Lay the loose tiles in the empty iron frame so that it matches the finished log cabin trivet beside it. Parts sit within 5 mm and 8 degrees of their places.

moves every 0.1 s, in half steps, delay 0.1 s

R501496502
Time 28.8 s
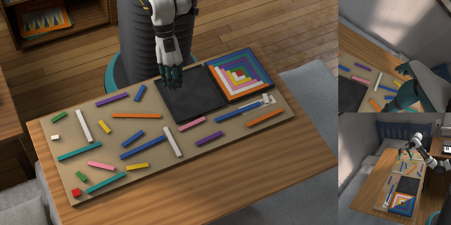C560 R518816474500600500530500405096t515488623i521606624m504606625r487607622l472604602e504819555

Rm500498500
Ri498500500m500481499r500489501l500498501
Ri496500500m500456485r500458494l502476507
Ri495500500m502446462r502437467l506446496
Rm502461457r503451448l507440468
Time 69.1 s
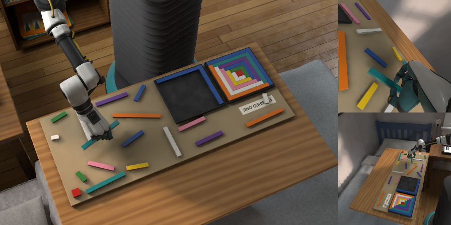C560 R461877447499600500575500434005t518532607i518559608m507545563r490543556l478542551e414801532

R623496583500442498500
R622494582500444500500
R622496580500446500500
R620496580500450500500
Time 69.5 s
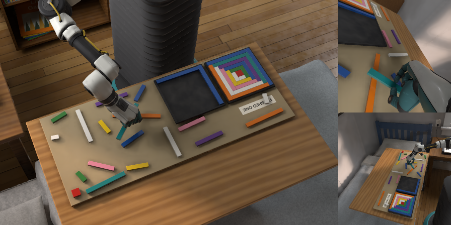C560 R484877462500600500595500468005t517533607i518559608m507545563r490543556l478542551e418814534

R620496580502454499500
R620496580500456500500
R620498580500458500500
R620498580500460500500
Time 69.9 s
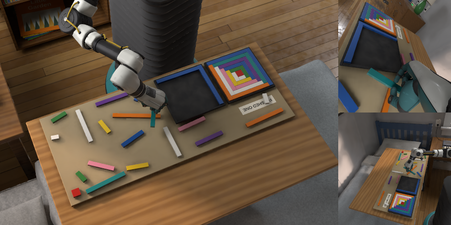C560 R507877477500600500600500499005t517533607i518559608m507545563r490543556l478542551e434836537

R620496580502462500500
R620496580500466500500
R620496580500468500500
R612498578500472500500
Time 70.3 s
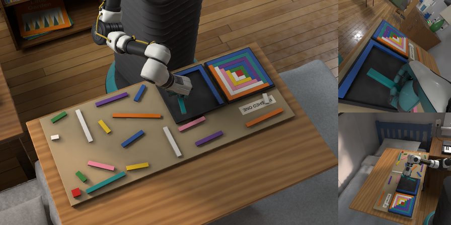C560 R530877492500600500597500525005t517533607i518559608m507545563r490543556l478542551e462853544

R600502569500476500500
R577506555500482500500
R554506538500488500500
R530502522500492500500
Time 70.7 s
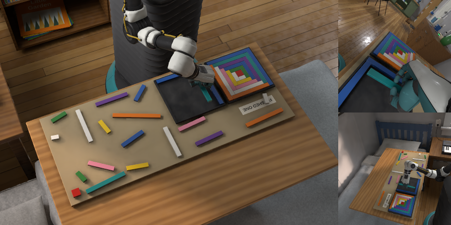C560 R550878505500600500592500540005t517533607i518559608m507545563r490543556l478542551e489858554

hold
R503498505
hold
hold
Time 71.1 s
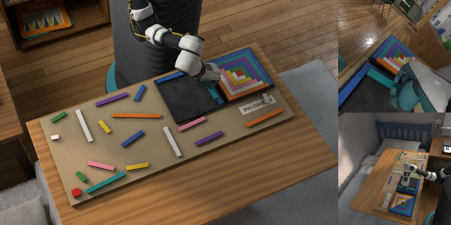C560 R554879507500600500590500543005t517533607i518559608m507545563r490543556l478542551e494858556

hold
hold
R500496502
R498498501
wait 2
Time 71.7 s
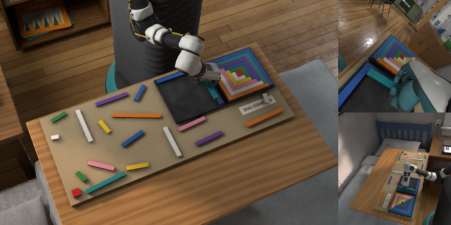C560 R554879507500600500590500543005t517533607i518559608m507545563r490543556l478542551e493858556

hold
R502506500503502503500
R502518499507504504500
R502524499507504504500
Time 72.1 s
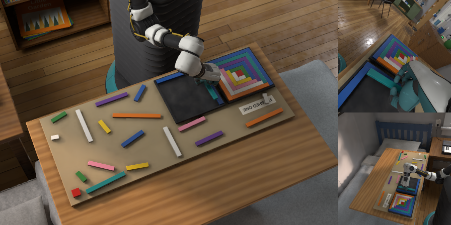C560 R554880507499600501590500543005t517533607i518559608m507545563r490543556l478542551e493858556

R502522500
R501514504
R500508506
R502502509
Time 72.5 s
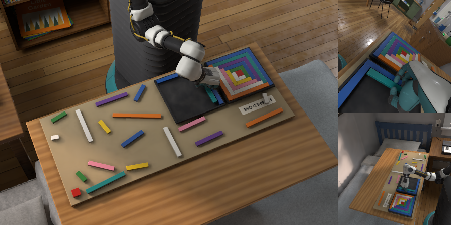C560 R554885507498600504591500541005t517533607i518559608m507545563r490543556l478542551e493858556

R504498509t500503498i501495497
Rt500501499i500498499
R501498504t500499500i500501500
Rt500496500i500503500
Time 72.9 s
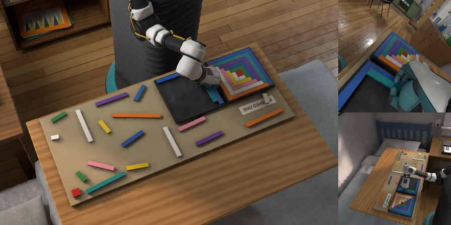C560 R554885508498600504591500541005t517532607i518560608m507545563r490543556l478542551e494858557

Rt500494500i500506500
Rt500496500i499507500m500499505r500498504l500499501
Ri499506500m500500506r500499503l501498505
Rm500500506r500498507l500499504
